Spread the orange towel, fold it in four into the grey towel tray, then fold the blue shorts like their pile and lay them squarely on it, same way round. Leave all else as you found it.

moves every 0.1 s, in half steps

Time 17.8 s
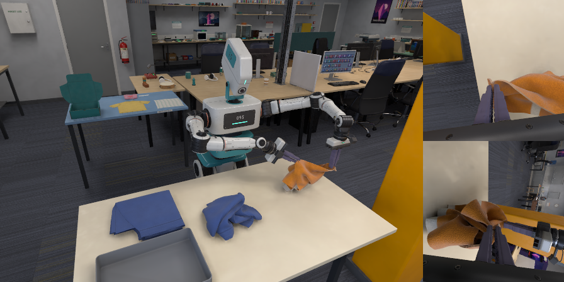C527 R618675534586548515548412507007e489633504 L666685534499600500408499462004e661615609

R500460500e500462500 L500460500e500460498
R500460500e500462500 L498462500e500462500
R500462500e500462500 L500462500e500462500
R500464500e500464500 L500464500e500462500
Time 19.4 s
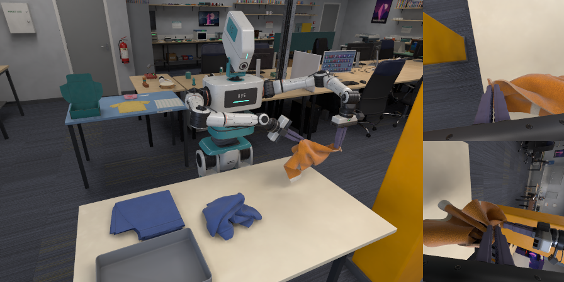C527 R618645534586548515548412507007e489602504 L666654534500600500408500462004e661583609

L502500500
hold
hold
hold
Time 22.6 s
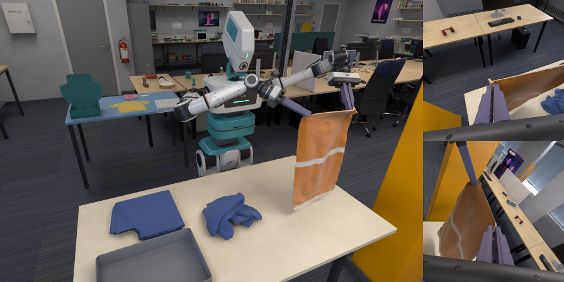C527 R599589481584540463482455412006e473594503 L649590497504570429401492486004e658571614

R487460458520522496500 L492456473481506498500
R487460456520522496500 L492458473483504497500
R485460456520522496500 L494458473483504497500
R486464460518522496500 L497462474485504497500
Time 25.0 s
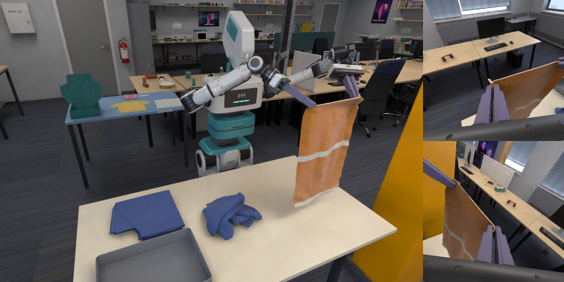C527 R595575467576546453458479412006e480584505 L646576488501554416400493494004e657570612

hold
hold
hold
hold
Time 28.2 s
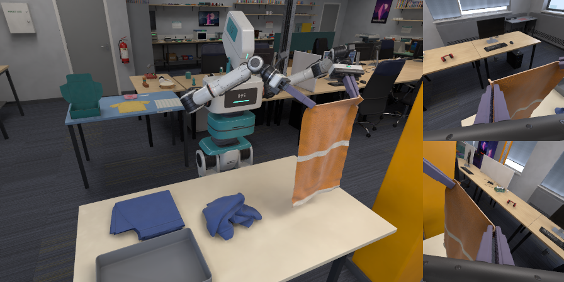C527 R595575467576546453458479412006e480584505 L646576488501554416400493494004e657570612

R505504476 L517504482
R515508454 L525508460e487490468
R525516432 L534516438502496500500
R530520418 L540520425
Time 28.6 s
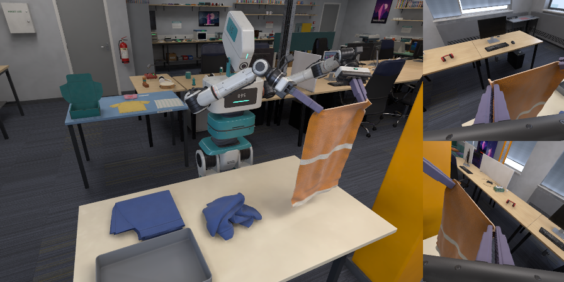C527 R600577457576546454459479411006e486585506 L650577477501555417401492493004e654569605

R530528416 L539530423
R527538423496502503500 L537540429500498498500
R519546443 L527548452502498498500
R508554468496500501500 L518552476
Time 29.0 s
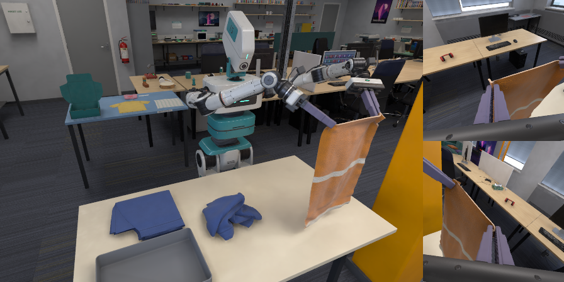C527 R606586443575547454459478411006e496587507 L655586464502556417400493493004e650573591

R497566496493494504500 L507564505504500497500
R487578517491488506500 L497580525507504496500
R482588530491484506500 L492588538510506498500
R477590537491482506500 L487590546510506498500
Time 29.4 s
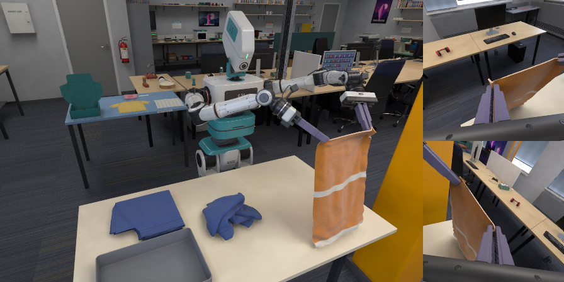C527 R604603448578547459469472409006e488598504 L654603469500559420400495496004e655578596

R476586544491480506500 L486586552512506498500
R475578548489476508500 L485580554516508499500e517512535
R474574552488476511500 L483576559518508498500
R472574555488476511500 L480572561516508499500
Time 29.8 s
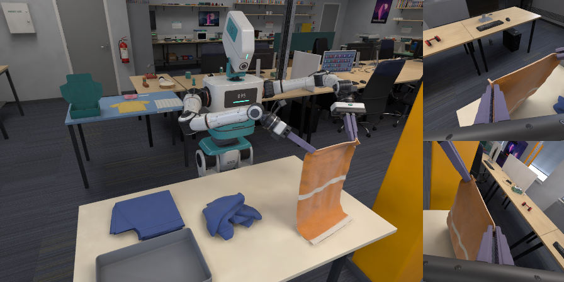C527 R599619459582548469486464408006e477608503 L649620480496567426400496502004e659582604

R471572559489474508500 L477572566516508499500
R468570564489474508500 L476570570516510499500
R467568568487474509500 L474568573516510499500
R467568570488474511500 L474568575518508498500
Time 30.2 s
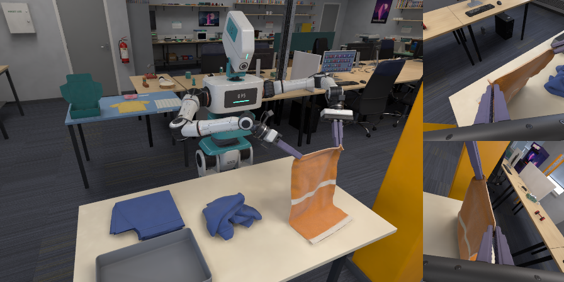C527 R593634473584551481506456410006e466616504 L643634495492574433400496508004e663586612

R468566572490474510500 L475566577518508496500
R466564572489474508500e458514513 L473564577516510497500e506508540
R466564574489474508500 L471564577516510499500e506508538
R466564572490474510500 L471564577518508498500e507518535
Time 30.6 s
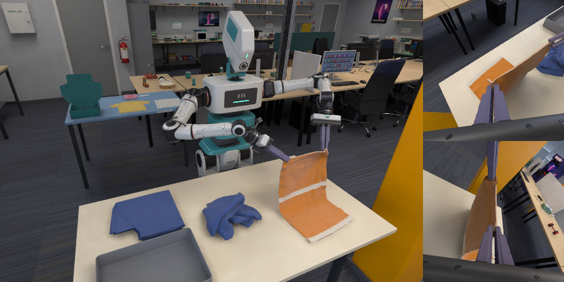C527 R587646487584554491523451416006e458620507 L637646509489580441401497514004e665589621

R468564572490474510500 L473564577518508498500e506522531
R467564570487474509500 L474564575516510499500e502514530
R467564568487474509500 L474564573516510497500e501512524
R468562566490474510500 L476562570516510497500e503520524
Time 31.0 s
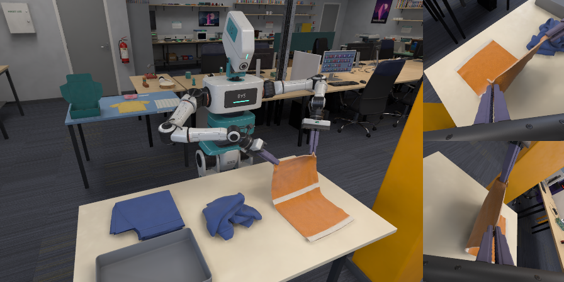C527 R580661504580560503543446428006e452624510 L630661526487587452402496521004e665593628

R472562563490472510500 L477562568516510497500e502520520
R472564563487472509500 L479562566516512497500e501514516
R472562561487472509500 L478562564515512495500
R471560559488472511500 L478562562513512495500
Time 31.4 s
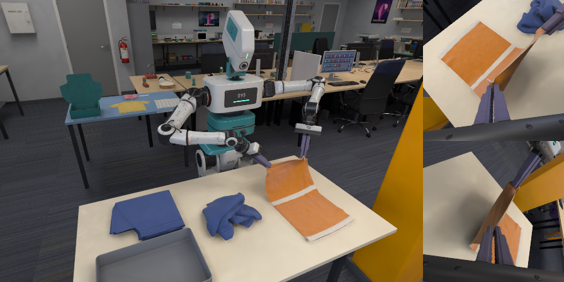C527 R575674517575565514560443443006e449626512 L625674539485591462404496529004e666596631

R473560559488472511500 L478562562513512495500
R473560559488472511500 L478560562515512495500
R473560559488472511500 L478560564515512495500
R473558559487472509500 L478558562515512495500
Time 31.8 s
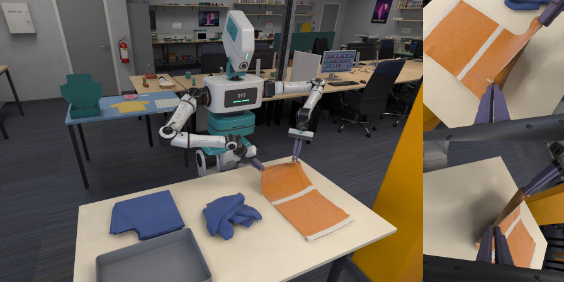C527 R570687529566572522574444462006e450629512 L619687552485595471407496537004e666600633

R474558561487470509500 L476558564514512497500
R472556561488470511500 L476558564513512495500
R472556561488472511500 L476558564513512495500
R470558563488472511500 L475558566515512495500
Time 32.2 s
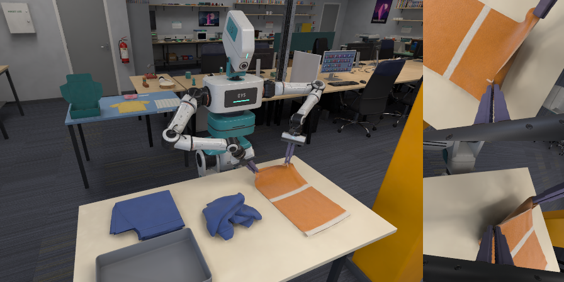C527 R564699542556578528583447484006e453633513 L614699565485597481410495544004e666603632

R468556566488472511500 L474558571515512495500
R469554568487472509500 L476556570513512495500e499530494
R470548565489474508500e522518500 L475550566514512497500e499532494
R473540557491478508500 L479542559512510498500
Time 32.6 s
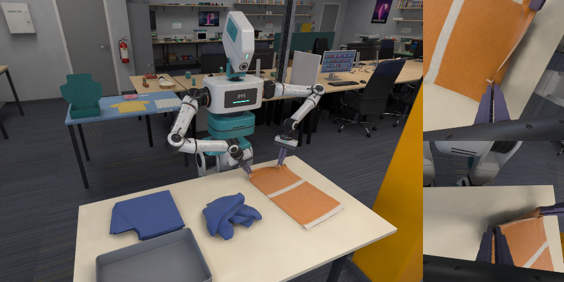C527 R559709555546583531587451502006e457638513 L609709577486599490414493550004e666609630

R478530543493482506500 L483532548509506496500
R484522532495488505500 L489524535505504497500
R489512518 L496512521504504499500
R494504509 L500504510504502499500
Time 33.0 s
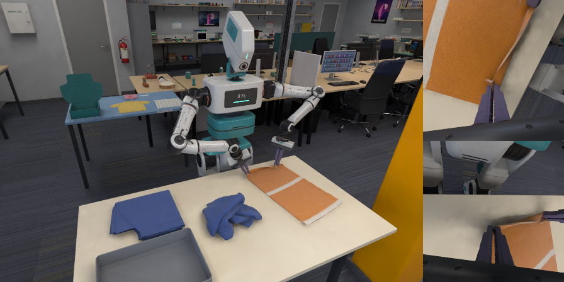C527 R556714561541585532588453512006e460640514 L606714584487599494416492553004e666611629

R496500503500498500500
R496500501
hold
R496500503
R497500505500498502500 L500502508502502500500
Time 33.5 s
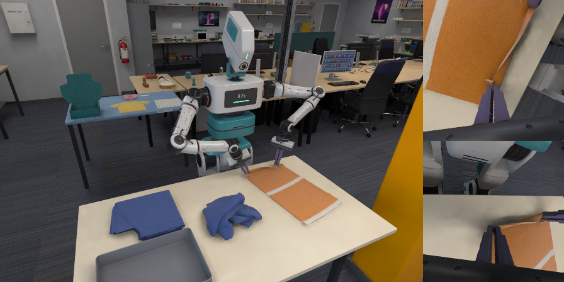C527 R556714561541585532588453512006e460640514 L606714584487599495415492553004e666611628

R497500507 L497502513504504501500
R498500509 L493500518508508500500
R496500511500496502500 L490500520511508502500
R496500509 L489502525511508504500
